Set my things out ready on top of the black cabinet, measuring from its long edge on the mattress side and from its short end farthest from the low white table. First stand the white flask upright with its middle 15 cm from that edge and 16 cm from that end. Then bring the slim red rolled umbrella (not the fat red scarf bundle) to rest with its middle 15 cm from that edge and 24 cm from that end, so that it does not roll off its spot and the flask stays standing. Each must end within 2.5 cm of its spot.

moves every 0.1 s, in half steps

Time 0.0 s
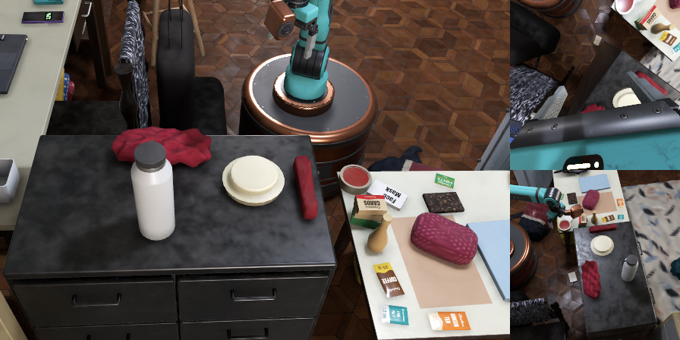C546 R535691543500600500577500436110

R500498502500500500490
R496498498498500500500
R490496488496498502500
R476496470490498506500
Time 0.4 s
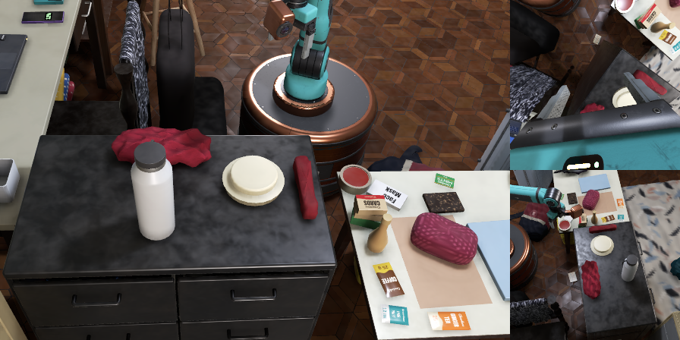C546 R534691541499600499577500436100

R461494450484496510500
R445494429478494514500
R431492411472494516500
R421494397468492520500
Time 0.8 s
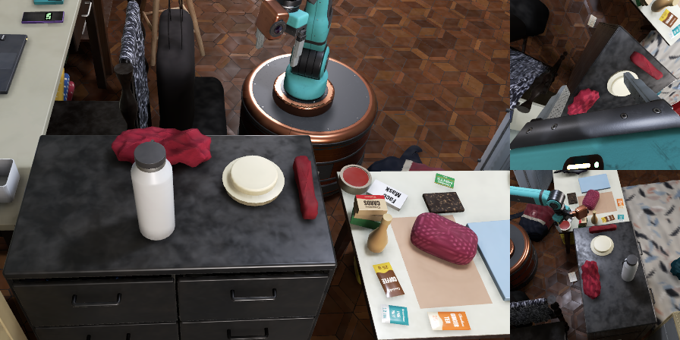C546 R524690529492599486579498439100

R417490391466492520500
R415490389466492522500
R415488387464492522500
R415490387464492522500
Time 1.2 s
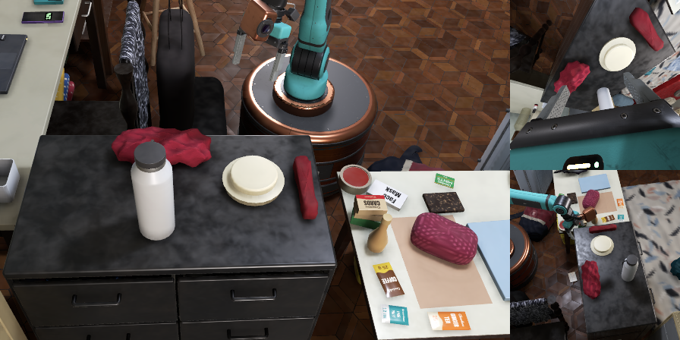C546 R510689509481593467582497443100

R415488387464492522500
R415488389464492522500
R415486389464492522500
R417486389464492522500
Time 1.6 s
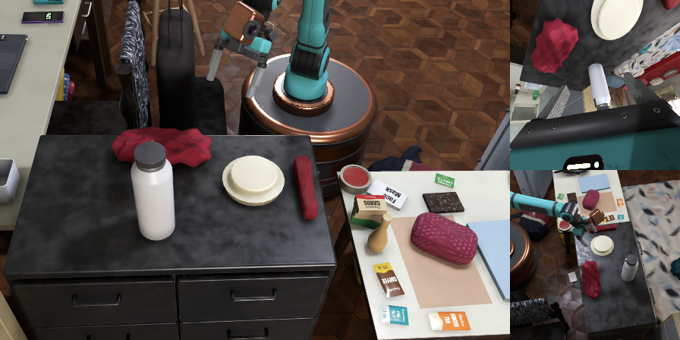C546 R498688492473583451585496447100

R417484389464492522500
R417484389464490522500
R417484389464490522500
R417484391464492522500
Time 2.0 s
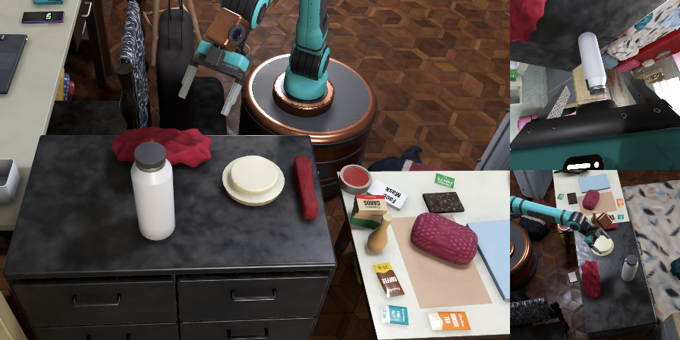C546 R482685471467566433588498453100

R419484391464492520500
R425484399466492520500
R433486411470494518500
R447486431474496514500
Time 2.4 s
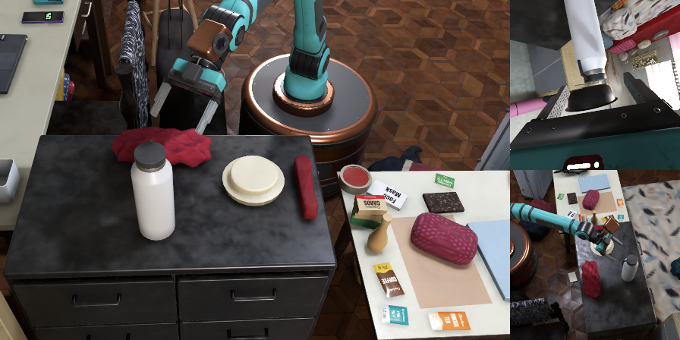C546 R471684455464551422590499457100

R463488452482496510500
R478492472488498506500
hold
hold
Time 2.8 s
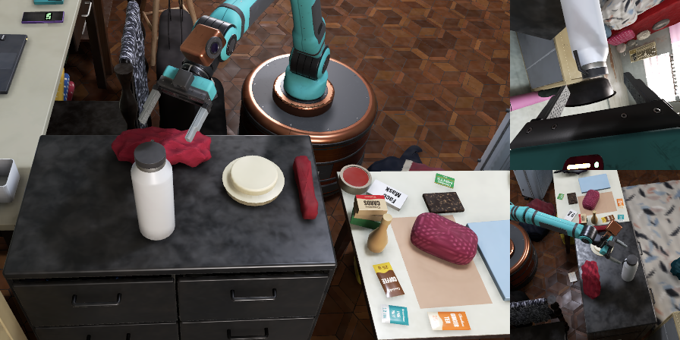C546 R466683448463543418591500459100

R498496502
hold
hold
hold
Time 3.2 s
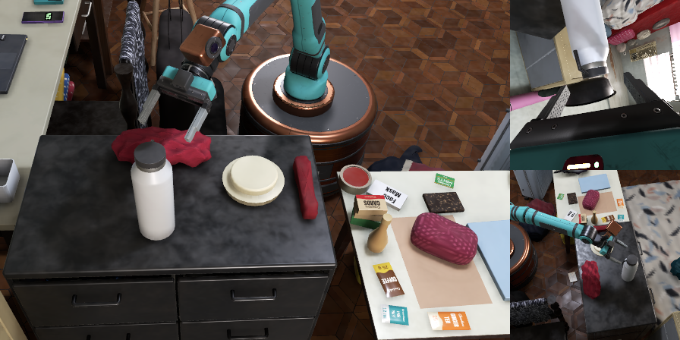C546 R466683448462542418591500458100

hold
R500494504
R500492506
hold
